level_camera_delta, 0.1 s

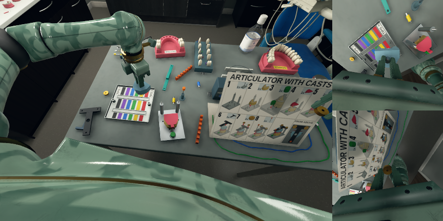R 390 282 167, 0 100 0, 42 0 -91, 23. L -106 414 371, -2 100 0, 58 1 -81, 14. Base. Head 15 60. Camera 592, 0 87 50, 100 0 0

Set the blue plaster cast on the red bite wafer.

R500500500500500500492 L527497479500481500495 B500500500 E500500
